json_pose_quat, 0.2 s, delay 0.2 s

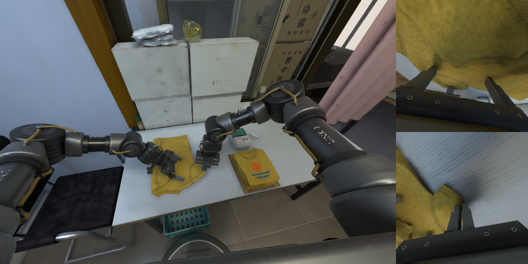R 481 -76 15, 2 11 -99, -15 -98 -11, 5. L 488 49 18, 6 -57 -82, 100 10 0, 110. Base. Camera 130 -8 649, 70 -7 -71, -9 -100 0
{"right": {"position": [0.481, -0.076, 0.015], "rotation": [0.054, -0.996, 0.076, -0.006], "gripper": 0.005}, "left": {"position": [0.488, 0.049, 0.018], "rotation": [0.223, 0.641, 0.706, -0.202], "gripper": 0.110}, "base": [0.000, 0.000, 0.000]}

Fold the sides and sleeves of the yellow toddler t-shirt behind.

{"right": {"position": [0.482, -0.073, 0.023], "rotation": [0.086, -0.994, 0.067, 0.004], "gripper": 0.007}, "left": {"position": [0.489, 0.049, 0.017], "rotation": [0.222, 0.642, 0.706, -0.202]}}
